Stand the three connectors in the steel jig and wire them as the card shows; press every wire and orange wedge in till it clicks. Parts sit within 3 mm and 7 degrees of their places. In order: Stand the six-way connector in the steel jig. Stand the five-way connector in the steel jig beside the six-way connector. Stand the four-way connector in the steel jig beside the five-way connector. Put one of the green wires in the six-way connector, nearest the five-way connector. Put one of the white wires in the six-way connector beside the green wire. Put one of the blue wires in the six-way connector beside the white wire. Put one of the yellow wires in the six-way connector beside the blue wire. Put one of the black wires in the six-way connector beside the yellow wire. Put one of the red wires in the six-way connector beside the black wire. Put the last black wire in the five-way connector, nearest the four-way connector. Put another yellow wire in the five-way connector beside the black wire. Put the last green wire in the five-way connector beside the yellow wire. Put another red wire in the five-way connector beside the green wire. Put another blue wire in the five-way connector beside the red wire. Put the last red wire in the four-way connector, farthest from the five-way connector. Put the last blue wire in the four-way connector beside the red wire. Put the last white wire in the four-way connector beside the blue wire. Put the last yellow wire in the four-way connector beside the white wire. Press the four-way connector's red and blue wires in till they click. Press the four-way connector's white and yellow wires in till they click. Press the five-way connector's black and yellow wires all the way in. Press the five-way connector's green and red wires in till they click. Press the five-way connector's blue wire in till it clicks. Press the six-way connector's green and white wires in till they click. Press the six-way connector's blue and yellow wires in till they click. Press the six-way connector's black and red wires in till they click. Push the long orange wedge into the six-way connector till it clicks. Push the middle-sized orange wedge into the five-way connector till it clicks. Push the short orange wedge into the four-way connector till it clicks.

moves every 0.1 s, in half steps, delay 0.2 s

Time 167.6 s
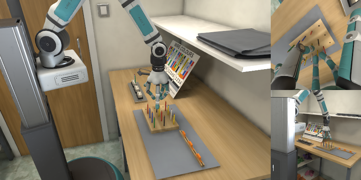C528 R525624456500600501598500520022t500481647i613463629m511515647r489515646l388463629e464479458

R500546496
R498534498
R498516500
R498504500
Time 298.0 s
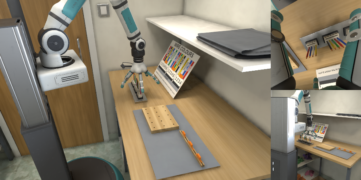C528 R501633512500600500589500545158t500384628i612463629m569594630r431594630l394466635e458481488

R499522482498518506500l494498494
R498526478498526506500l494498494
R498534478496528506500
R496540480497526508500
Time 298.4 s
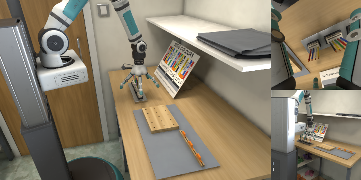C528 R501636510497600499593503536158t500383627i613463629m569594630r431594630l392465634e460483488

R497550482498518506500
R497560484
R499552490
R498534496
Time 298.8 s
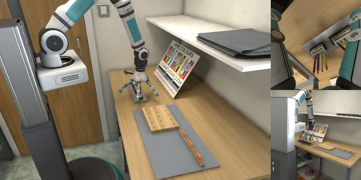C528 R500646506492600498598508520158t500383627i613463629m569594630r431594630l392465633e467490489

R498524498
R498524498
R500526498
R498534496
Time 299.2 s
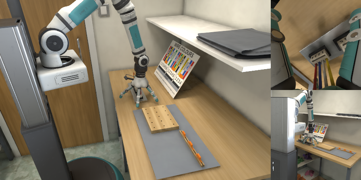C528 R500654506492600498598508520158t500383627i613463629m569594630r431594630l392465633e472496490

R496534496
hold
R494516496
R494498496
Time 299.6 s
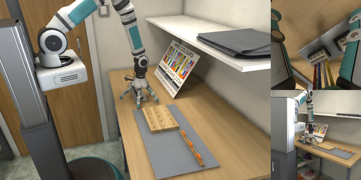C528 R501655506494600499598506520158t500383627i613463629m569594630r431594630l392465633e473497491

R494490504
R493486515
R491490519
R493496519
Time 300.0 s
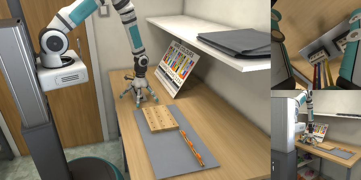C528 R500654507493600498598508521158t500383627i613463629m569594630r431594630l392465633e472496491

R495508512
R498520504
R500526498
R498532496
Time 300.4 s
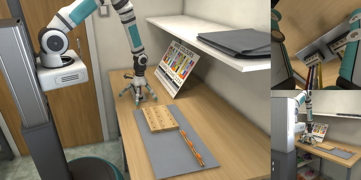C528 R499654511492600498598508521158t500383627i613463629m569594630r431594630l392465633e471497493

R496534496
hold
R494518494
R494498494
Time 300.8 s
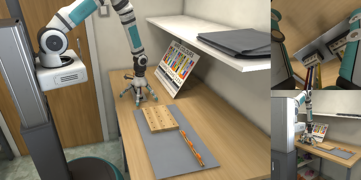C528 R500655511494600499598506521158t500383627i613463629m569594630r431594630l392465633e472498494

R496484496
R496472496
R498464496
R498466496
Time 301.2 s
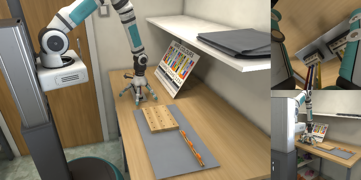C528 R500653511493600498598508521158t500383627i613463629m569594630r431594630l392465633e471496493

R500478498
R500492498
hold
hold
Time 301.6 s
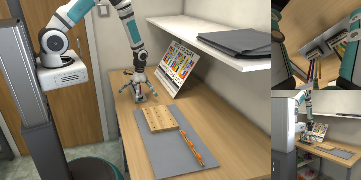C528 R499647511492600498598508521158t500383627i613463629m569594630r431594630l392465633e468492492

hold
R496500506
R493502517
R491506535
R488508549
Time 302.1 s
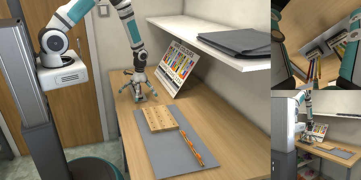C528 R499647511492600498598508521158t500383627i613463629m569594630r431594630l392465633e468492492

R488512551
R487516543
R492518527
R497518510
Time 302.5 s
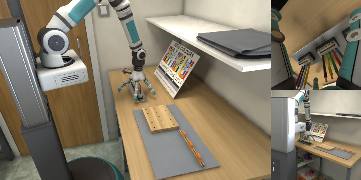C528 R497650521492600498598508520158t500383627i613463629m569594630r431594630l392465633e466494498

R500520502
R500524498
R498528496
R498532496
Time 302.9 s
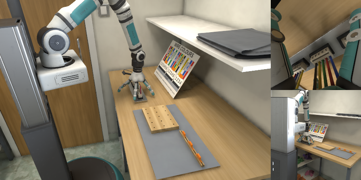C528 R496654525492600498598508520158t500383627i613463629m569594630r431594630l392465633e467498501

R496532496
R494530494l499500498
R494512494l498499497
R494496496l497499496
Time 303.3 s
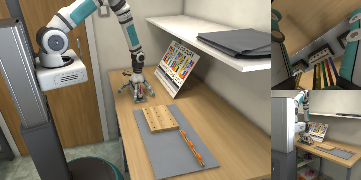C528 R497655525494600499598506520158t500383627i613463629m569594630r431594630l391465633e468499502

R494488504l497499495
R493486515l494498494
R493490519l495498494
R493500519
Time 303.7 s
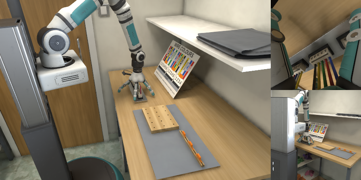C528 R496654526492600498598508520158t500383627i613463629m569594630r431594630l392465634e467498502

R497512510l496499495
R500522502
R500526498
R496534494
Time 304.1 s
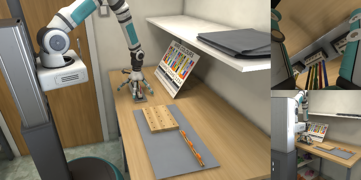C528 R495654530492600498598508521158t500383627i613463629m569594630r431594630l391464633e466499504

R496534494
R493530492l499500498
R493514492l498499497
R494496494l497499496
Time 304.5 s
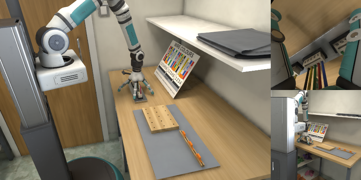C528 R496655530494600499598506520158t500383627i613463629m569594630r431594630l391465633e466500505

R496488502l492497490
R495486510l494498493
R495490514l495498495
R495498512
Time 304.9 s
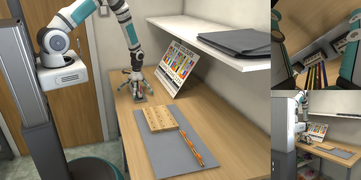C528 R495654530493600498598508520158t500383627i613463629m569594630r431594630l392465634e465499504

R496510506
R498516500
R500516498
R500518496
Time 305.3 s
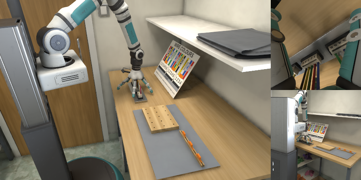C528 R494654533492600498598508521158t500383627i613463629m569594630r431594630l390464632e465499506

R498518496
hold
R496506496
R498494494
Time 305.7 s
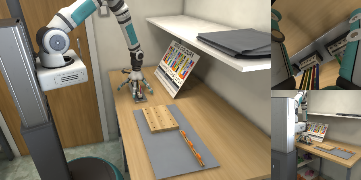C528 R495655534493600499598507521158t500383627i613463629m569594630r431594630l390464632e465500506

R499482492
R499470490
R499464488
R499468488
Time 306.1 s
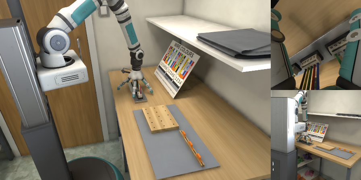C528 R494653533492600498598508521158t500383627i613463629m569594630r431594630l390464632e465499505

R502482494
hold
hold
hold
